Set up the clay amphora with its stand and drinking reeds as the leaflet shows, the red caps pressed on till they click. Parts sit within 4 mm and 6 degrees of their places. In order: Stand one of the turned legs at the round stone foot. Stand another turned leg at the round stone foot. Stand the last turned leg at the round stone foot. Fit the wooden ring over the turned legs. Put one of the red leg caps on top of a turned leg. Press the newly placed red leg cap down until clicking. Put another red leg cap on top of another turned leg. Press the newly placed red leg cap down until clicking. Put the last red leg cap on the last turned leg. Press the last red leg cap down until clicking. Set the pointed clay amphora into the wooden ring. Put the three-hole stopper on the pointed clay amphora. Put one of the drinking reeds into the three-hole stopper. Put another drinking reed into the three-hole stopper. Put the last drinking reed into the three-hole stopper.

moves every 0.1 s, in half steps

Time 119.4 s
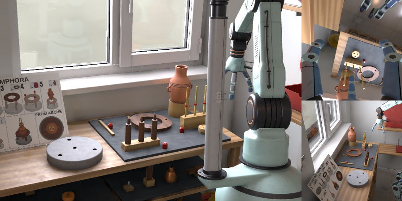C520 R595644688500600501404500474142t500418647i571541647m429541647e597538613

hold
R498492501
R499478503e500478500
R499466503e500460504
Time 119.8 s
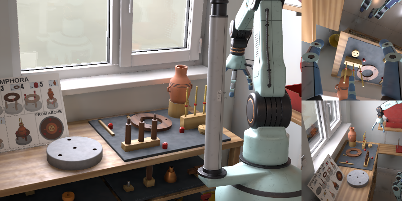C520 R595640688500600502404500474142t500418647i571541647m429541647e597537612

R499468505e501454506
R500486500e501470506
R501500495
hold
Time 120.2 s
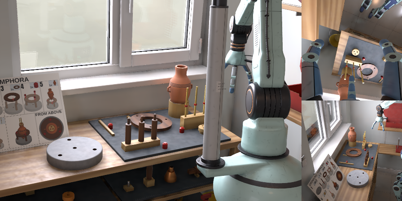C520 R595638689500600501404500474142t500418647i571541647m429541647e597530614

hold
R500496500
hold
B500500501
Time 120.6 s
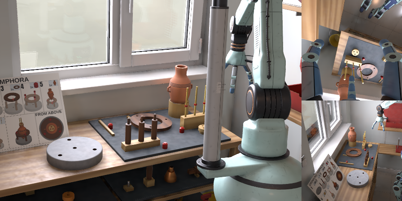C520 R595638688500600501404500474142t500418647i571541647m429541647e597530614

B501501506
B503502514
B505502522
B506503530
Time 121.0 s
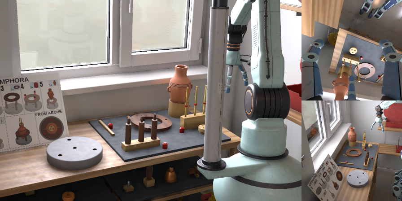C520 R588638689500600501405500469142t500418647i571541647m429541647e595530614

B507504538
B509505545
B510506552
B511507557
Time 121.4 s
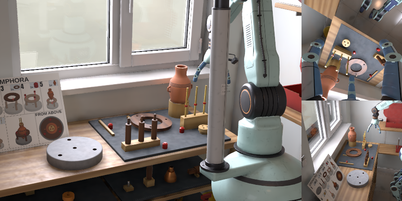C520 R569638689500600501411500455142t500418647i571541647m429541647e587530616

B512507562
B513508567
B514508572
B515509576
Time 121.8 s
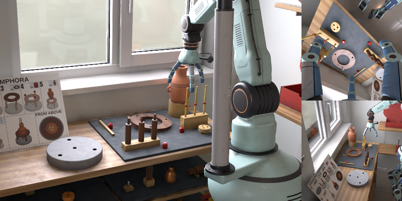C520 R542638685500600501422500437142t500418647i571541647m429541647e576530618

B515509579
B515510580
B515510581
B515510581
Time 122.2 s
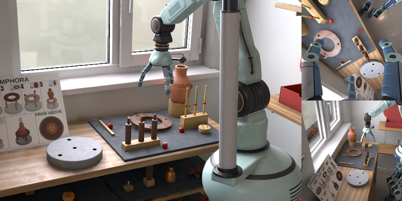C520 R512638673500600501440500420142t500418647i571541647m429541647e562530616

B515509581
B515509579
B515509578
B515509575
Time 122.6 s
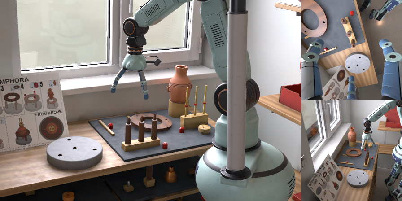C520 R487638654499600501461500408142t500418647i571541647m429541647e549530611

B514508570
B513508565
B511507559
B510506553
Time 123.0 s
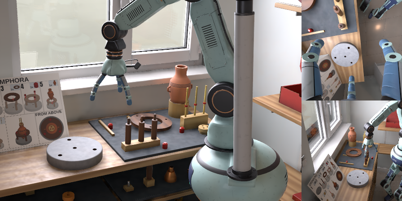C520 R472638637499600501478500403142t500418647i571541647m429541647e539530604

B509505547
B508504540
B506504533
B505503525
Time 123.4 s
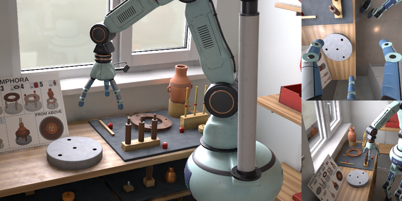C520 R462638622499600500491500400142t500418647i571541647m429541647e534530599

B503502517
B501501508
hold
hold
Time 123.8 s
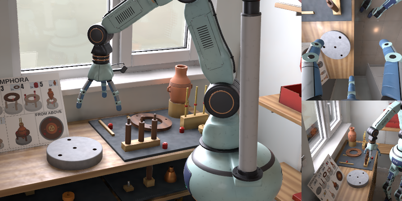C520 R461638620499600500493500400142t500418647i571541647m429541647e532530597

hold
hold
R504502507500508500500t500505500i495497500m505497500
R510504513500516500500t500512500i490494500m510494500
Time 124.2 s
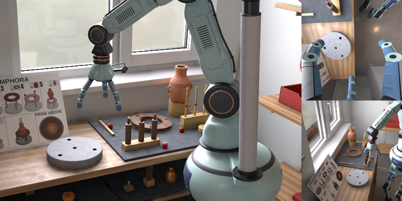C520 R462638621499600500489500401141t500421647i568539647m432539647e533530598

R515508521500526500500i490494500m510494500
R518510526500534500500t500509499i491495499m509495499
R518510529500536500500t500506500i491495500m509495500
R518508529500534500500t500506500i490495500m510495500
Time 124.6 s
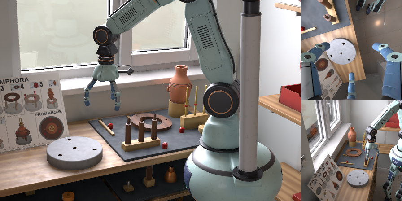C520 R466640627499600500465500406113t500433647i555532647m445532647e533530599

R519510528500534500500t500506500i490494500m510494500
R520510530502534499500t500507500i490494500m510494500
R519510528502536499500t500508500i490494500m510494500
R519510528500536500500t500508500i490494500m510494500
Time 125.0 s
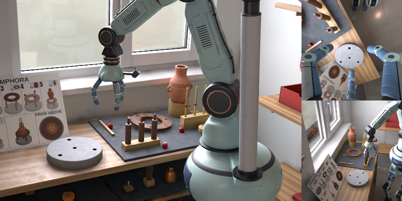C520 R469642632499600500444500417092t500441647i545526647m455526647e534530601

R519510528500534500500t500508500i490494500m510494500
R519510528499534498500t500508500i490494500m510494500
R520508530499536498500t500509500i489494500m511494500
R520508530502536499500t500511500i489494500m511494500
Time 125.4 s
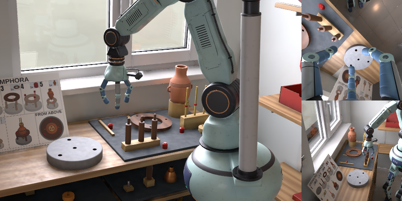C520 R474644639500600500421499438063t500453647i531518647m469518647e534530603

R519510528502536499500t500512500i490495500m510495500
R519510528500536500500t500512500i495497500m505497500
R519510528500534500500t500512500i497498500m503498500
R519510528502536499500t500503499i496497498m504497498
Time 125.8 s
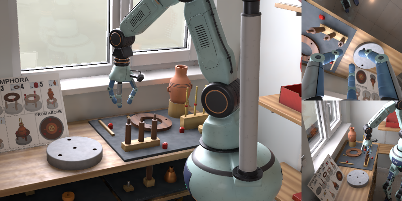C520 R479646646500600500408500462042t500468647i524514647m476514647e534531605

R519510528502536499500t500511496i484491493m516491493
R519510528500534500500t500503499i496498499m504498499
R520514530500536500500t500512497i489494495m511494495
R518520529500536500500t500500502i509505503m491505503
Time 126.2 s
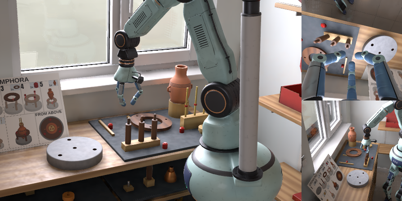C520 R483649652500600500401500489021t500476644i514508643m486508643e534532608

R516536526500532500500
R515548521502526499500m491505504
R510544513502514499500i504502502
R504536502
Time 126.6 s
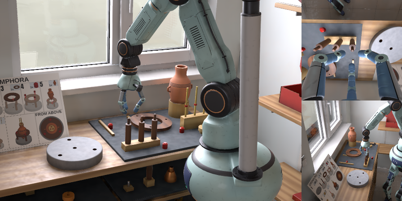C520 R485658656500600500400500504037t500473646i523513646m477513646e530534614

R500520500
R500506500500500500500
hold
hold
hold
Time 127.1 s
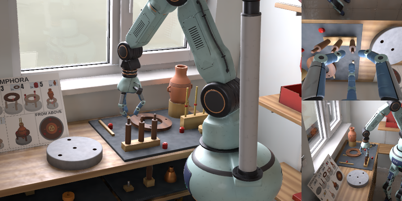C520 R486660656500600500400500504037t500473646i523513647m477513647e529535615

R500522496
R499548491
R499570494
R499578498
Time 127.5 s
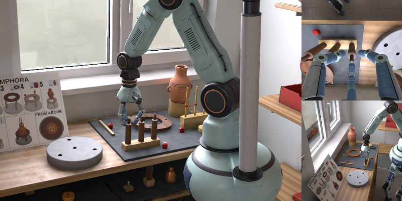C520 R485670655500600500400500504037t500473646i523513647m477513647e524539619

R500564500
R502542499
R502518499
hold
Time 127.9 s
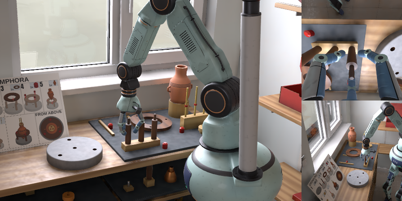C520 R485680655500600500400500504037t500473646i523513647m477513647e518544623

hold
R500500500t500505500i494497500m505497500
Rt500511500i489494500m511494500
Rt500511500i489494500m511494500
Rt500502499i496497498m504498498
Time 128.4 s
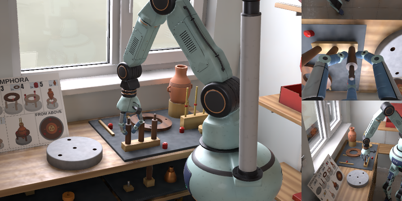C520 R486680655500600500400500504021t500482647i516509648m484509647e518544623

Rt500508496i488493493m512493493
Rt500516491i478488486m521488486
Rt500521489i474486483m525486483
hold
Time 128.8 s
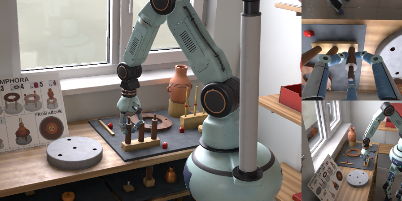C520 R486680655500600500400500504018t500483645i514508646m485508646e518544623

Ri476486484
hold
hold
R500478500
R497454499
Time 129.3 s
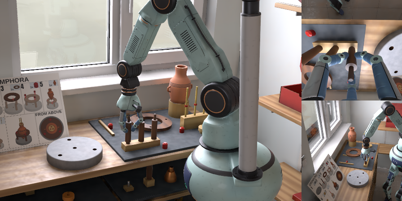C520 R485677655500600500400500504017t500483645i514508646m485509646e519543622

R490436495
R474430488
R446448472
R417472459
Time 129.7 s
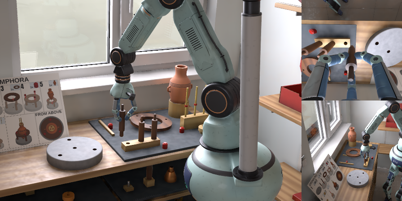C520 R477664650500600500400500504017t500483645i514508646m485509646e524538615

R406488454
R404490453
R405490452
R405492452
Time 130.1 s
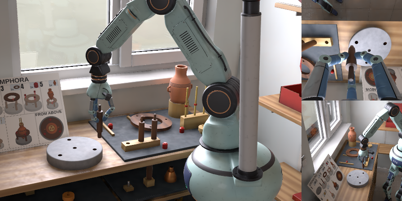C520 R455662639501600500400501504017t500483645i514508646m485509646e515542611

R404492453
R404492453
R405492452
R408494453
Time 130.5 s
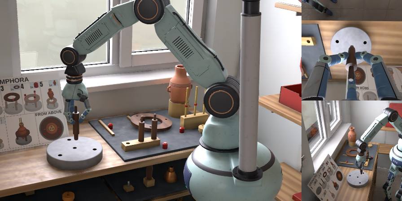C520 R434660629501600500400501504017t500483645i514508646m485509646e504549607

R418512458m524485484
R434534468
R461540482
R488534496
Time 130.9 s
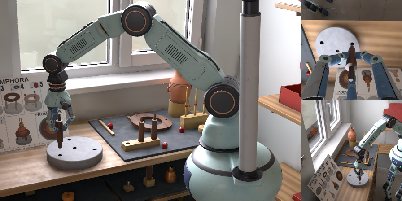C520 R422666623501600500400501504017t500483645i514508646m485508646e495559605

R503518501
R503508501
hold
hold
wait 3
